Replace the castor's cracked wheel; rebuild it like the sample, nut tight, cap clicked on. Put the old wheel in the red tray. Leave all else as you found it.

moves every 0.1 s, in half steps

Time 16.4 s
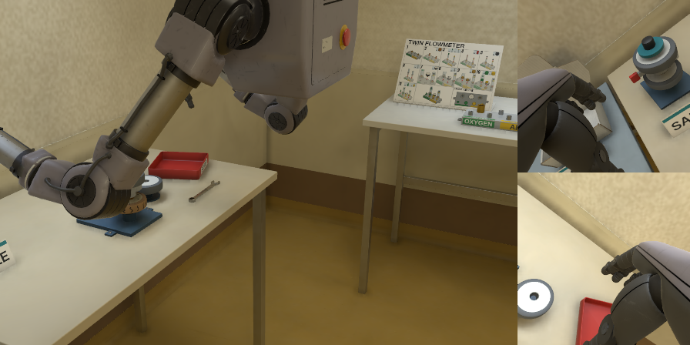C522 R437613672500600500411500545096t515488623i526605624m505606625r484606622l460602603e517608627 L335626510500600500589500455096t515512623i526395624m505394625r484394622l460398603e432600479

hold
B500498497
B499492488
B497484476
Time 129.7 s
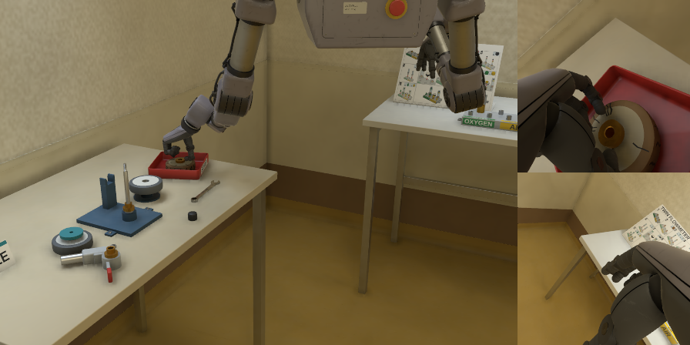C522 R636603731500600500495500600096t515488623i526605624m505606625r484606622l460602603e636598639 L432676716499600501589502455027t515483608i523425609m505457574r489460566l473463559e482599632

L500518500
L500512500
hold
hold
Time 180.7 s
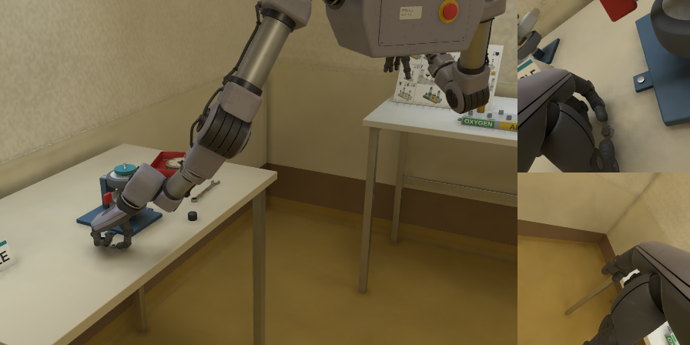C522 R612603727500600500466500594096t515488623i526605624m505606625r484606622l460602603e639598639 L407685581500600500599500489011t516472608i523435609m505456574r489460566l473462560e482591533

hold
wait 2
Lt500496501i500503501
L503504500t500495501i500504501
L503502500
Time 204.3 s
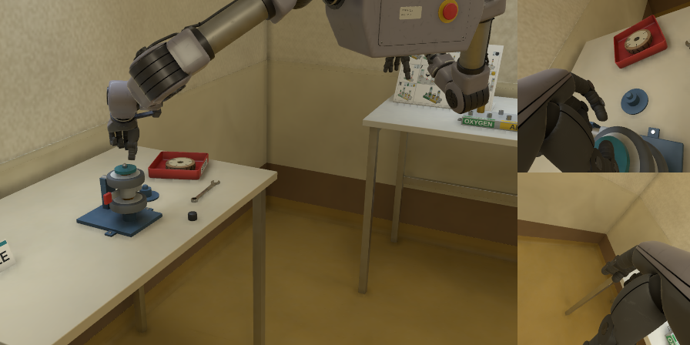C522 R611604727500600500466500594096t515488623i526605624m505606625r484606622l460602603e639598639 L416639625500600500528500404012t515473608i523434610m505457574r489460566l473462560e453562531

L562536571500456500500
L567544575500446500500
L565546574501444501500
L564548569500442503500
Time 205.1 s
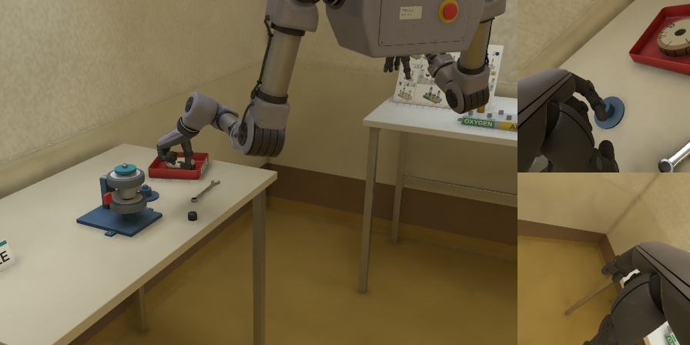C522 R611603727500600500466500594096t515488623i526605624m505606625r484606622l460602603e638599639 L442658653501600500589499454012t515473608i523434610m505457574r489460566l473462560e501605568

L564562569499444501500
L562562568499452501500
L558562564499462501500
L549556553500476500500
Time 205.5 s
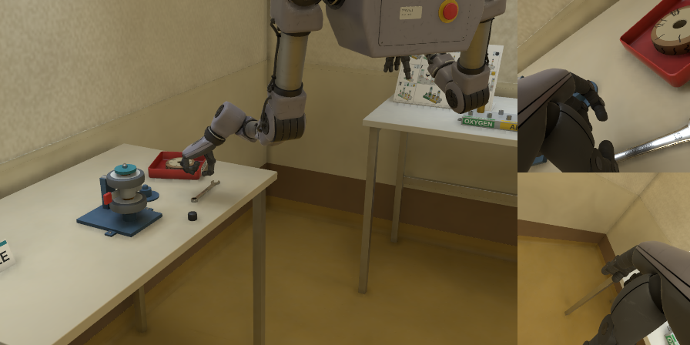C522 R612603727500600500466500594096t515488623i526605624m505606625r484606622l460602603e638599639 L455671667500600499599500484012t515473608i523434610m505457574r489460566l473462560e514603591

L533548535500490500500
L519536518
L509518508
hold
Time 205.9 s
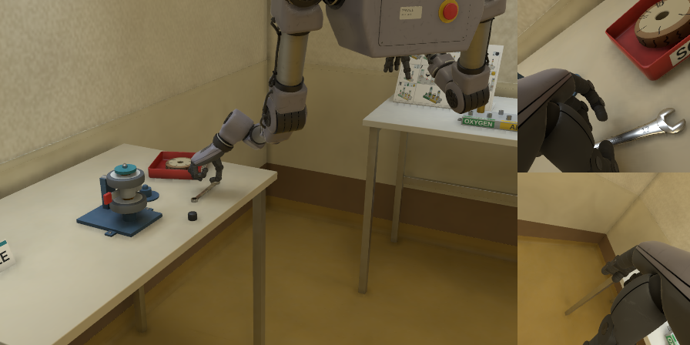C522 R612603727500600500466500594096t515488623i526605624m505606625r484606622l460602603e638598639 L458677671500600499599500486012t515473608i523434610m505457574r489460566l473462560e515601599

hold
hold
hold
L500518500501500501500
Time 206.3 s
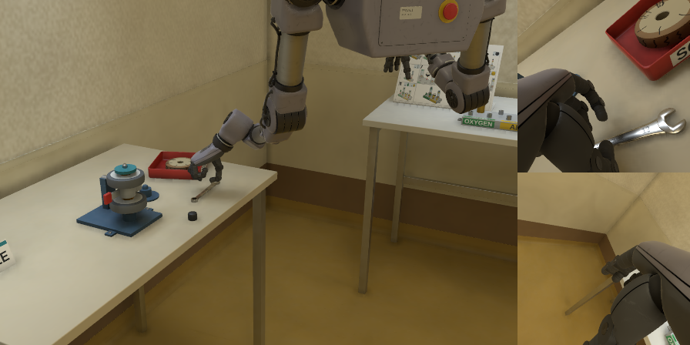C522 R612603727500600500466500594096t515488623i526605624m505606625r484606622l460602603e639598639 L458677671500600499599500486012t515473608i523434610m505457574r489460566l473462560e515601598

L501532501
L503534500
L500526500
L500522500
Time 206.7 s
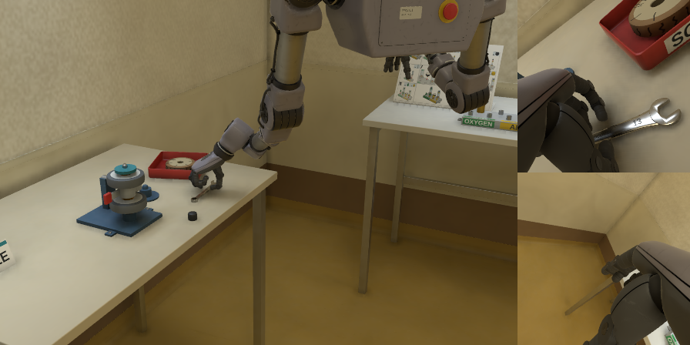C522 R612603727500600500466500594096t515488623i526605624m505606625r484606622l460602603e639598639 L458684671500600500599500486012t515473608i523434610m505457574r489460566l473462560e514599601

L500518500
hold
L500504500
Lt501500500
hold
Lt501499501i500501501
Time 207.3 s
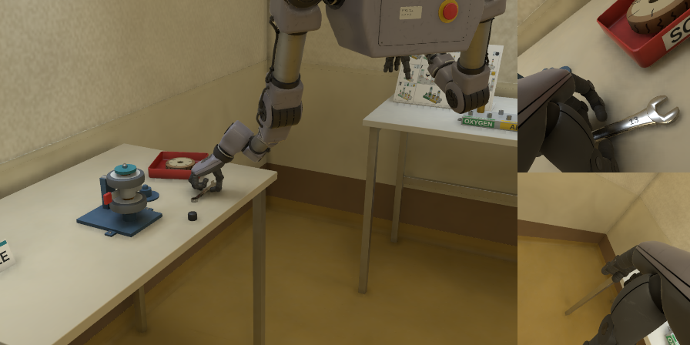C522 R612603727500600500466500594096t515488623i526605624m505606625r484606622l460602603e639598639 L458685671500600500599500486012t515473608i523435609m505457574r489460566l473462560e513599603

Lt500496501i499504501
hold
L503502497t500496500i500505500
Li500505500
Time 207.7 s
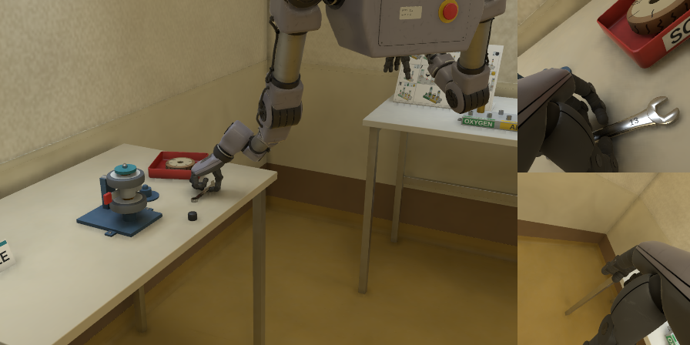C522 R612603727500600500466500594096t515488623i526605624m505606625r484606622l460602603e639598639 L458685671500600500599500486005t516468608i522440610m505457574r489460566l473462560e513599603

Lt500498500i500505500
Lt500498500i500505500
Lt500502500i500501500
Lt500499499i500502499m500500499r500500499l500500499
Lt501497499i500503498m500500497r500500497l500500497
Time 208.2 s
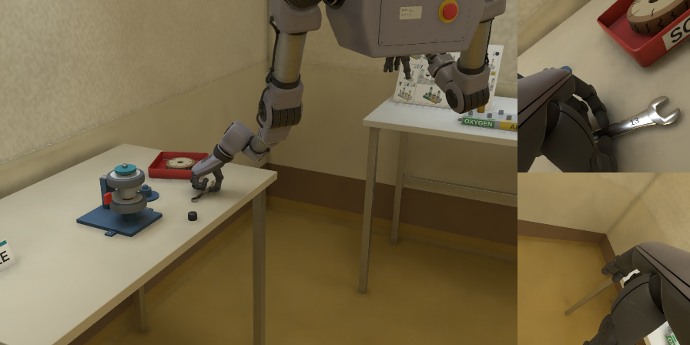C522 R612603727500600500466500594096t515488623i526605624m505606625r484606622l460602603e639598639 L458685671500600500599500486003t516468608i522444609m505457573r489460565l473462559e513599602

hold
Lt501495499i500504499m500500497r500500497
Lt500496499m500500497r500500497l500500498
Lm500500497l500500498
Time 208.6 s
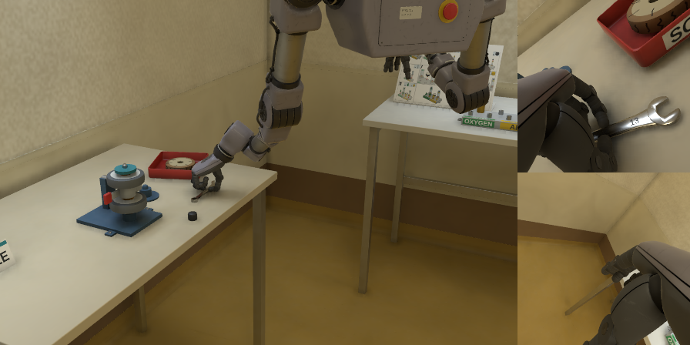C522 R612603727500600500466500594096t515488623i526605624m505606625r484606622l460602603e639598639 L458685671500600500599500486002t516467608i522444609m505457569r489460561l473462556e513599602

Lm500500497r500500497l500500498
Lm500500497l500500498
L501494499
L501488499m500499498r500499498l500499498
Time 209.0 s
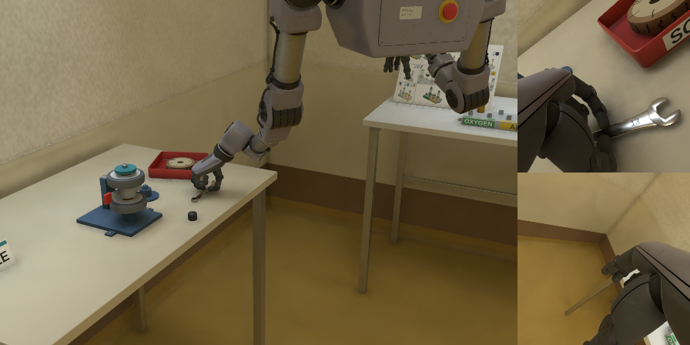C522 R612603727500600500466500594096t515488623i526605624m505606625r484606622l460602603e639598639 L459684671500600500599500486001t515467608i522445610m505457566r489460559l473462554e513599602

L500484500t501495499i500504498m500499498
L499478501
L497462500
L497444494
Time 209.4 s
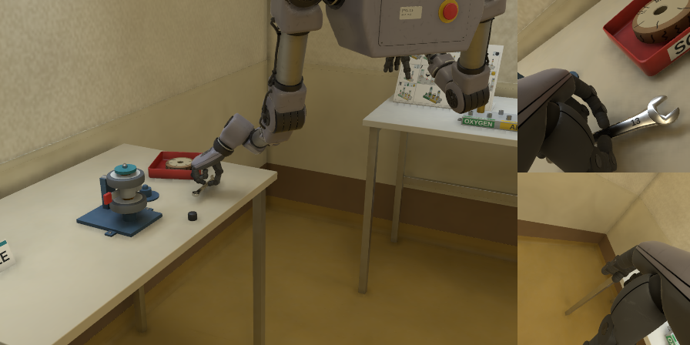C522 R612603727500600500466500594096t515488623i526605624m505606625r484606622l460602603e639598639 L458678671500600500599500486001t515467609i522445609m505456564r488459557l473461552e515600599

L490428487500500497500
L483418478498498496500
L472416465498498496500
L467420454498498496500
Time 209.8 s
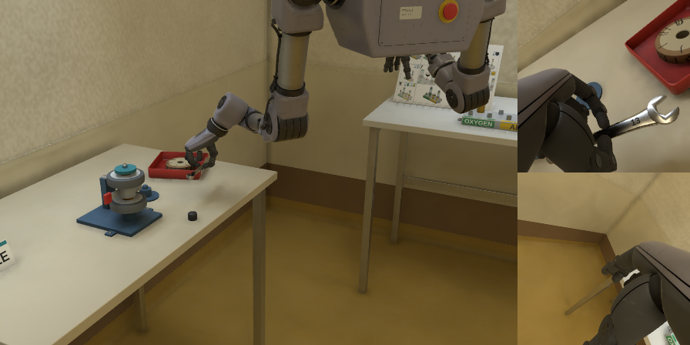C522 R612603727500600500466500594096t515488623i526605624m505606625r484606622l460602603e639598639 L454662665502600500599498487001t515467609i522445609m505456564r488459557l473461552e516603591

L461428443498498496500
L458438440497498494500
L453444433497498494500
L450452430497498494500
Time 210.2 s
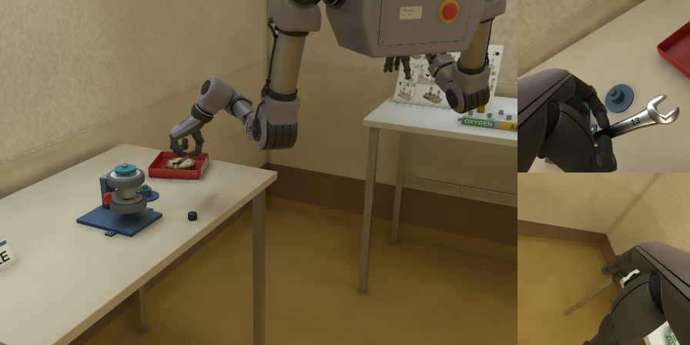C522 R612603727500600500466500594096t515488623i526605624m505606625r484606622l460602603e639598639 L446649652506600499599494489001t515467609i522445609m505456564r488459557l473461552e509605580

L448460425497498494500
L446466426497498494500
L446468423497498494500
L446474423497496494500
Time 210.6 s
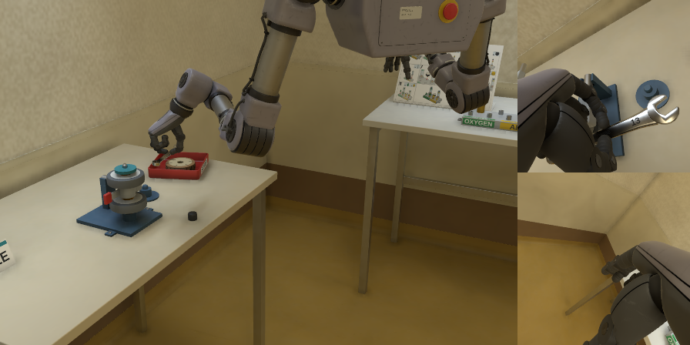C522 R612603727500600500466500594096t515488623i526605624m505606625r484606622l460602603e639598639 L435642637510599497599490490001t515467609i522445609m505456564r488459557l473461552e495603565

L446478423497496494500
L443482421498498496500
L443484418498498496500
L443490418498498496500
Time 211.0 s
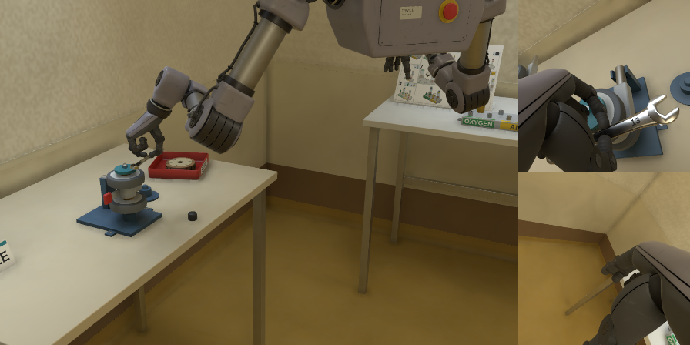C522 R612603727500600500466500594096t515488623i526605624m505606625r484606622l460602603e639598639 L425639622513599496599487492001t515467609i522445609m505456564r488459557l473461552e477593546

L443492421500498494500
L445496422500498494500
L445500419
L446506420
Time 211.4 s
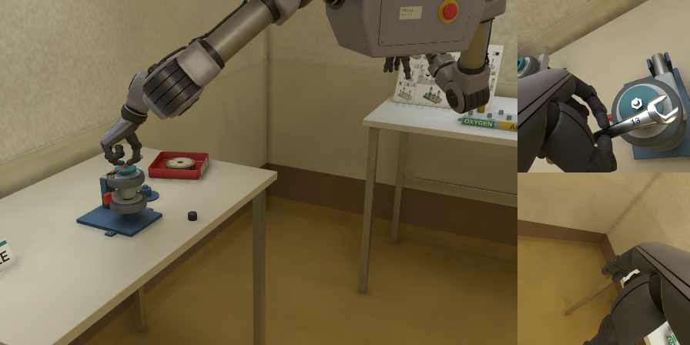C522 R611603727500600500466500594096t515488623i526605624m505606625r484606622l460602603e639598639 L412639603516599496598484493001t515467609i522445609m505456564r488459557l473461552e458568529

L456512436499500499500
L465518453
L481520474
L494520489t501494497i500504499r500499500l500499500
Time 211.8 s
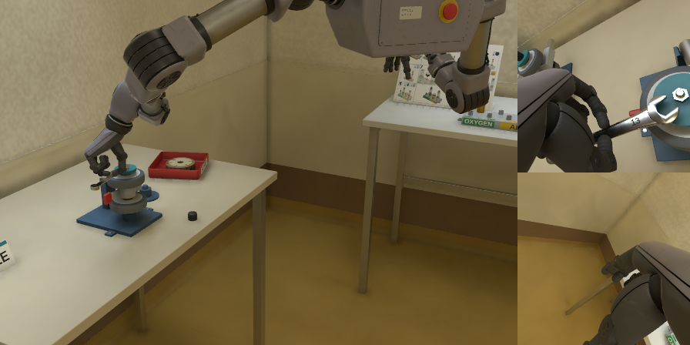C522 R612603727500600500466500594096t515488623i526605624m505606625r484606622l460602603e639598639 L406642595517598496598483493001t515467609i522445609m505456564r488459557l473461552e452554526

L499520499
L501518501
L501510501
L500504500
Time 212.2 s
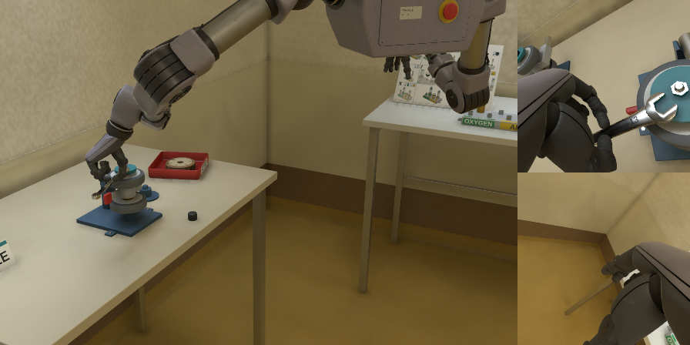C522 R612603727500600500466500594096t515488623i526605624m505606625r484606622l460602603e639598639 L407645595517598496598483493001t515466609i522445610m505456564r488458557l472460552e456561526

hold
hold
hold
L499498501499498504500
L499498504499498507500
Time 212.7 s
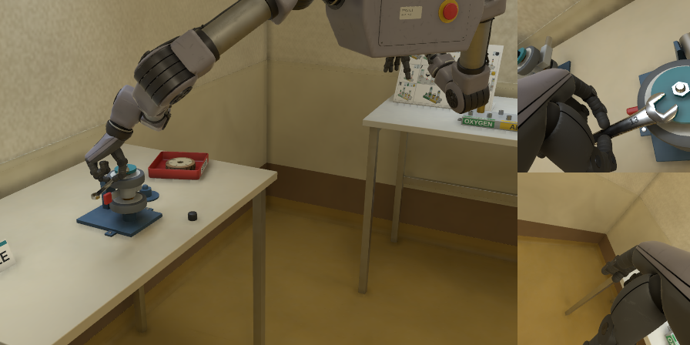C522 R612603727500600500466500594096t515488623i526605624m505606625r484606622l460602603e639598639 L406645595516599495598483494001t515466609i522445610m505456564r488458557l472460552e456562526

L500498506497496509500
L499496507496496507500
L497498506
L497500506
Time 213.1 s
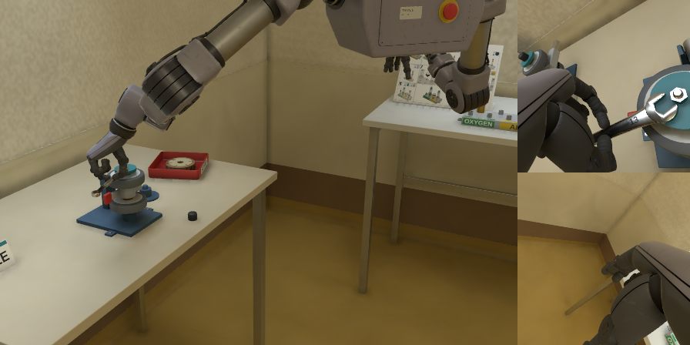C522 R612603727500600500466500594096t515488623i526605624m505606625r484606622l460602603e639598639 L406645596511599494599488497001t515466609i522445610m505456564r488458557l472460552e459567527

L499500504
L502500504
L500500506
L502500507
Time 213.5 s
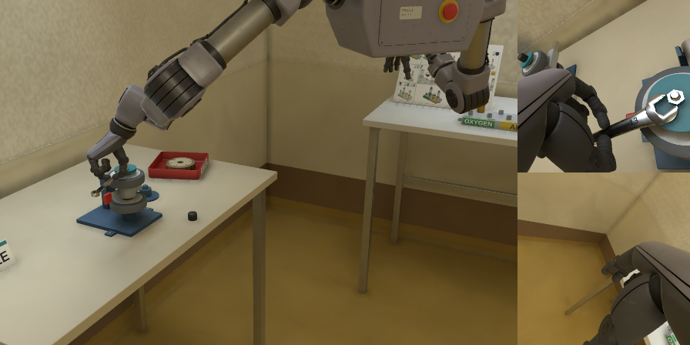C522 R612603727500600500466500594096t515488623i526605624m505606625r484606622l460602603e639598639 L406645597511599494599488496001t515466609i522444611m505456564r488458557l472460552e460569528

L502500507
L503500506
L502500507
L499498510
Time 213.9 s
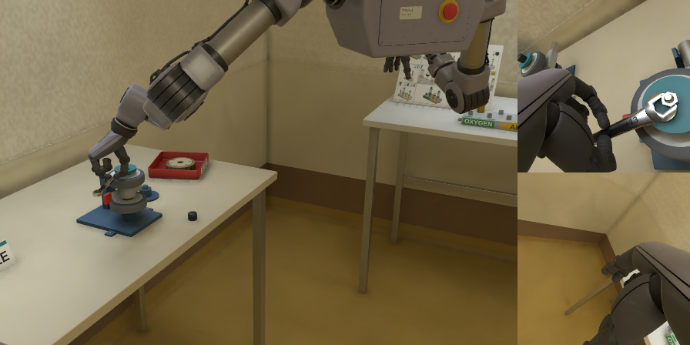C522 R612603727500600500466500594096t515488623i526605624m505606625r484606622l460602603e639598639 L406645598511599494599488496001t515466609i522444611m505456564r488458557l472460552e461571529

L499498510
L500500508
hold
L500500503
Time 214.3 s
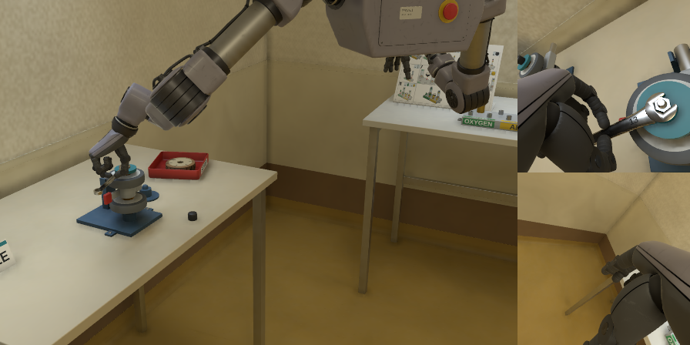C522 R612603727500600500466500594096t515488623i526605624m505606625r484606622l460602603e639598639 L406645600511599494599488496001t515466609i522444611m505456564r488458557l472460552e462573530

hold
hold
L500500500501502501500t502493496i500506496
L496500502501508501500t503488494i499511493m500500501r500500501
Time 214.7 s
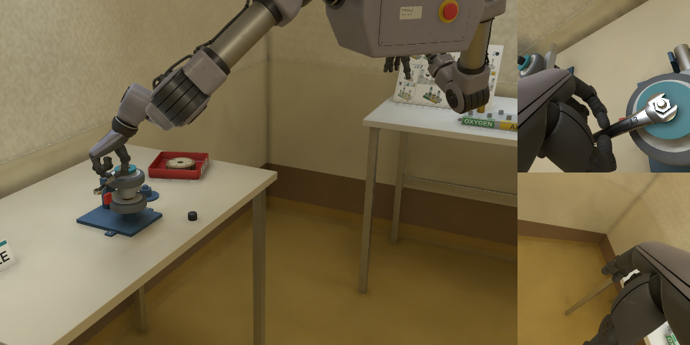C522 R612603727500600500466500594096t515488623i526605624m505606625r484606622l460602603e639598639 L406645600511599494599489496001t515466609i522444610m505456564r488458557l472460552e462573530

L492500503500514500500t504482490i499517488
L487502505500518500500t504481489m500500499r500500499l500500499
L487502505500518500500t504480489i499518488r500499498
L487500505500518500500
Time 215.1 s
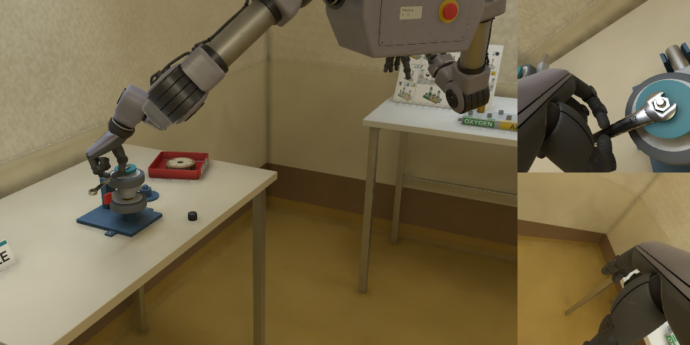C522 R612603727500600500466500594096t515488623i526605624m505606625r484606622l460602603e639598639 L404645601510599493598489485001t515466609i522445610m505456564r488458557l472460552e460571530

L487500505500520500500l500499499
L486500506499520501500m500499499
L487500507499520501500
L487500507500518500500
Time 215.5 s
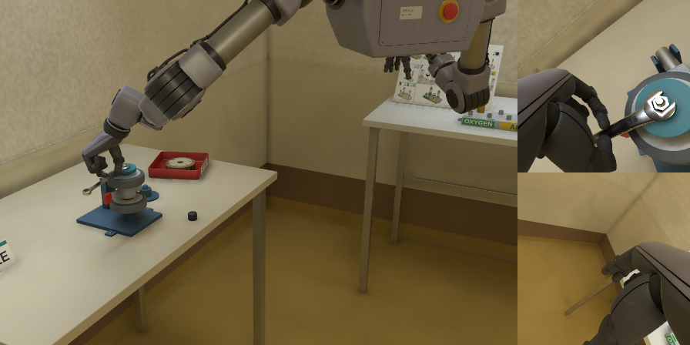C522 R612603727500600500466500594096t515488623i526605624m505606625r484606622l460602603e639598639 L402646602509599491595489471001t515467609i522445611m505455563r488457556l472459551e459570530

L487498507501518501500
L486498509501520501500
L486500509500520500500
L486498509500520500500
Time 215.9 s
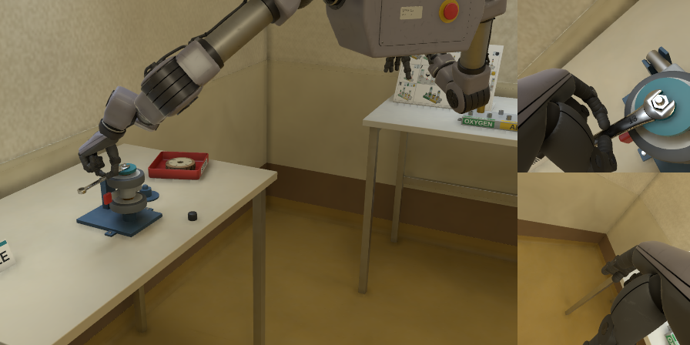C522 R612603727500600500466500594096t515488623i526605624m505606625r484606622l460602603e639598639 L400646603508599490590488459002t515467609i521446611m505455563r488457556l472459551e458568530

L487498510501518501500
L486498512500520503500
L485498513500520503500
L485498513501520501500
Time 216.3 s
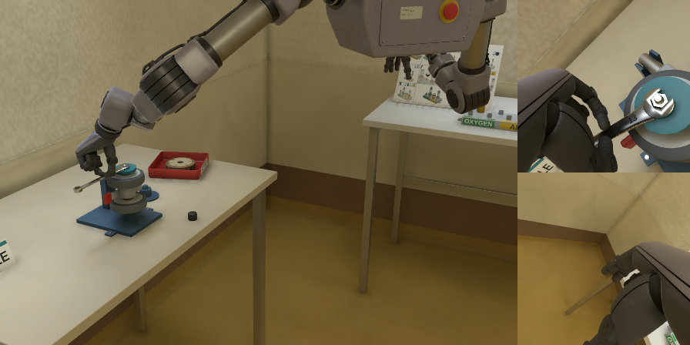C522 R612604727500600500466500594096t515488623i526605624m505606625r484606622l460602603e639598639 L399646604506599489584489447002t515468609i521447610m505455563r488457556l472459551e457567530

L486498514501520501500
L485498516500520500500
L486498517500522500500
L486498517501522501500
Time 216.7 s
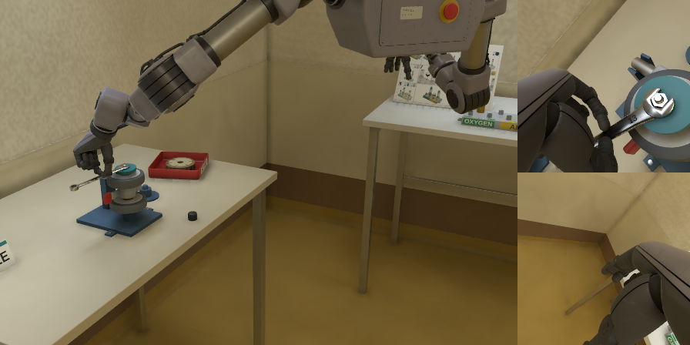C522 R612604727500600500466500594096t515488623i526605624m505606625r484606622l460602603e639598639 L397646606506599488576488436003t516469609i521447610m505455563r488457556l472459551e456567532

L486498517501522501500
L488496519501520501500
L499498501501492501500
hold
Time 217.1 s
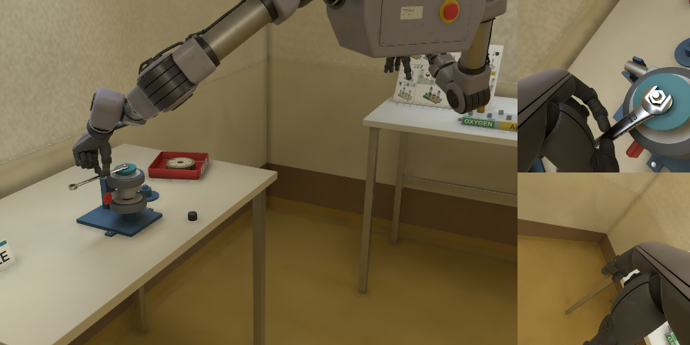C522 R612604727500600500466500594096t515488623i526605624m505606625r484606622l460602603e639598639 L396646606505599487572488431004t516471610i521449610m505455563r488457556l472459551e455566532

hold
L497498506500502500500
L497498506
hold
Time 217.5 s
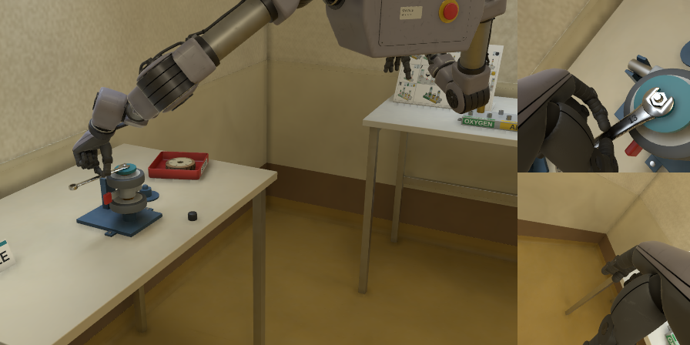C522 R612604727500600500466500594096t515488623i526605624m505606625r484606622l460602603e639598639 L397646606505599487574488433004t516470610i521448610m505455563r488457556l472459551e455566532

L499498501501494501500
L503498494501482501500
L505500489500474500500
L507500487500474500500t503478489i499516487
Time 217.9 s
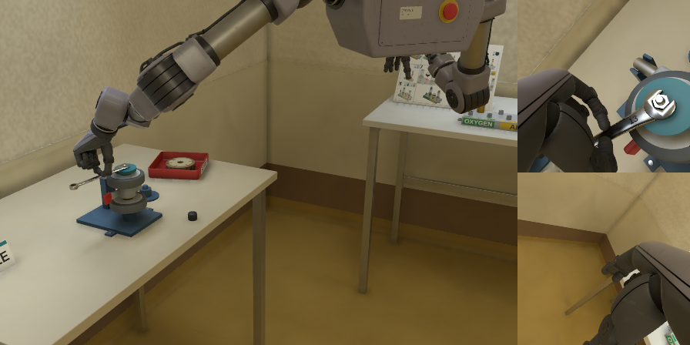C522 R612603727500600500466500594096t515488623i526605624m505606625r484606622l460602603e639598639 L397645605506599488580488442002t515468609i521447611m505455563r488457556l472459551e456566531

L507502487500480500500
hold
hold
hold
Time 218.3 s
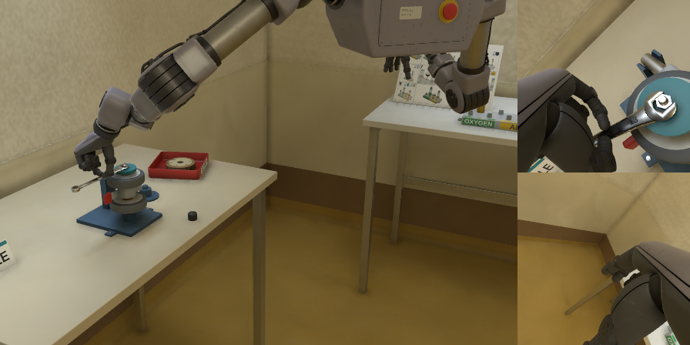C522 R612603727500600500466500594096t515488623i526605624m505606625r484606622l460602603e639598639 L398646604507599489585488449002t515467610i521446611m505455563r488457556l472459551e456567530

L500500494t504482491i499515488
L497500492t503485492i499513490
L494500486t503488494i499511492
L491500480t502490495i499510493
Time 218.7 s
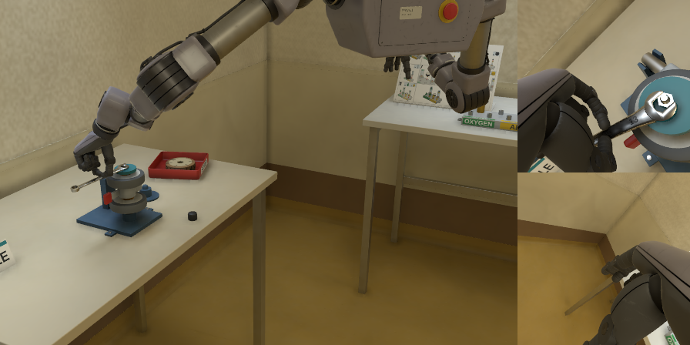C522 R612603727500600500466500594096t515488623i526605624m505606625r484606622l460602603e639598639 L398645603507599489585488449002t515467610i521446611m505455563r488457556l472459551e456565529

L490498479t502491496i499509494
L490492479t502492496i499508494
L493482485500500500500t503492496i500506496
L494472492i500504497
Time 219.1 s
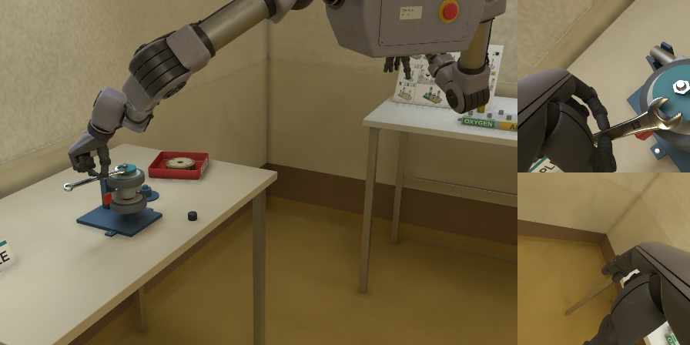C522 R612603727500600500466500594096t515488623i526605624m505606625r484606622l460602603e639598639 L396645599507599489585488449001t514467610i521448608m505455563r488457556l472459551e452558527

L504468507t503492496i500504498
L517470519i500503499
L535472539500498500500
L545476554500496500500t503493496
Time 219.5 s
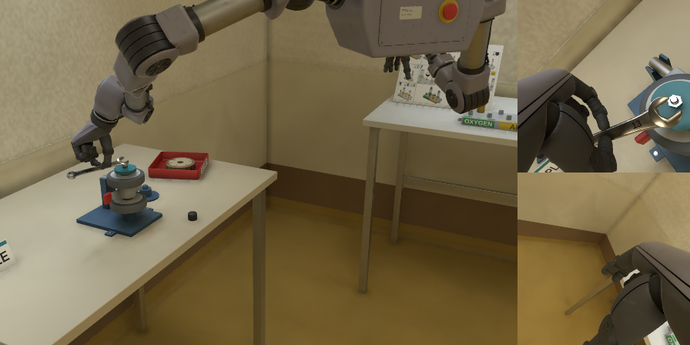C522 R611603727500600500466500594096t515488623i526605624m505606625r484606622l460602603e639598639 L399638602507599489586489450001t515467610i521448608m505455563r488457556l472459551e448549528

L558482567503494500500
L562486571503492500500
L564490575503492503500
L562494574503492503500
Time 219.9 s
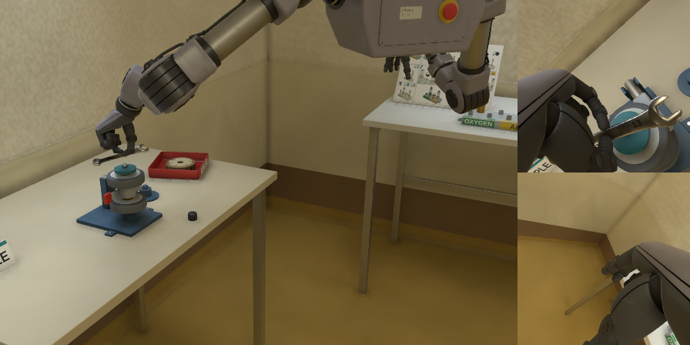C522 R612603727500600500466500594096t515488623i526605624m505606625r484606622l460602603e638598639 L411634616507599491588490454001t515468610i521448608m505455563r488457556l472459551e458571532

L564500575503492503500
L564504575501490501500
L562508574501490501500
L562512574503490503500
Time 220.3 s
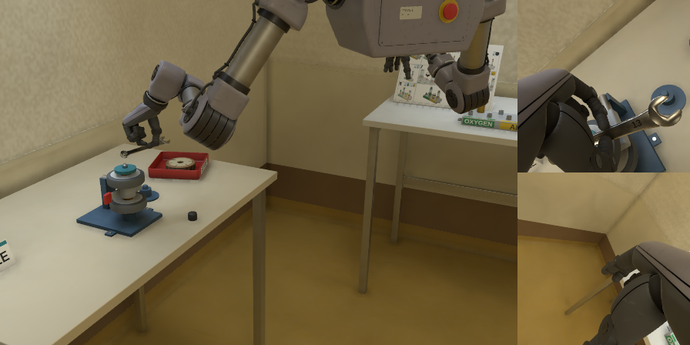C522 R612603727500600500466500594096t515488623i526605624m505606625r484606622l460602603e638599639 L423635630506600493591492459001t515468610i521448608m505455563r488457556l472459551e476593550

L562518571503490503500
L561522569503490503500
L559528568503490503500
L559534568503488503500i500502500
